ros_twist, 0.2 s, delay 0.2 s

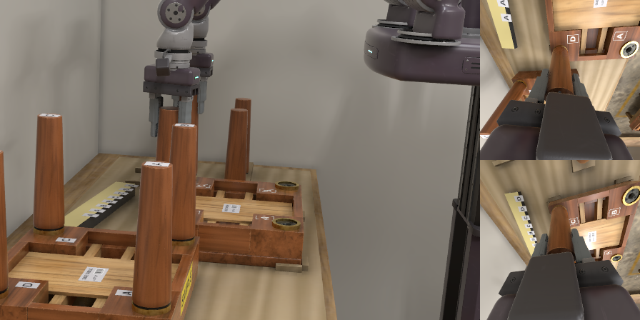R 536 -22 1096, 0 0 -100, -100 5 0, 45. L 535 273 1095, 0 0 -100, -97 24 0, 45. Base. Camera 329 1748 1391, 5 -97 -22, -100 -6 6

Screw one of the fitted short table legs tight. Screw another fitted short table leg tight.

right_twist: {linear: {x: 0.000, y: 0.000, z: -0.002}, angular: {x: 0.01, y: 0.00, z: -1.92}}
right_gripper: {position: 0.030}
left_twist: {linear: {x: 0.001, y: 0.000, z: -0.002}, angular: {x: 0.00, y: 0.00, z: -1.90}}
left_gripper: {position: 0.030}
cmd_vel: {linear: {x: 0.000, y: 0.000}, angular: {z: 0.00}}
